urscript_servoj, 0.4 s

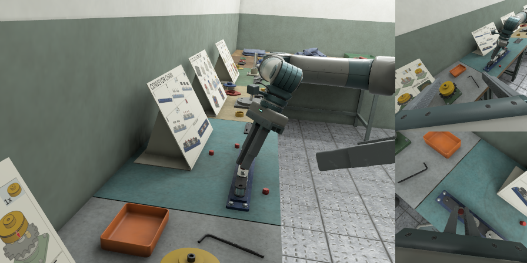R joints 87 24 -86 123 -112 85 68, 544 6 87, 33 19 -92, 51 -86 0, 17. L joints 75 127 -64 138 135 -33 139, 384 433 305, 77 -46 -44, -56 -82 -12, 128. Torso joints 658. Base. Camera 512 939 488, 17 -93 -32, -98 -19 6
servoj([1.5177, 0.4168, -1.4986, 2.1397, -1.9491, 1.4898, 1.1897]) # right
rq_move(221) # right
servoj([1.3063, 2.2137, -1.1178, 2.4133, 2.3577, -0.5723, 2.4331]) # left
rq_move(0) # left
set_torso([0.658])
set_base([0.000, 0.000, 0.0000])

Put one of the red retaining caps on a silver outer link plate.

servoj([1.5094, 0.4165, -1.5039, 2.1385, -1.9600, 1.4861, 1.1896]) # right
rq_move(234) # right
set_base([0.000, 0.000, 0.0005])
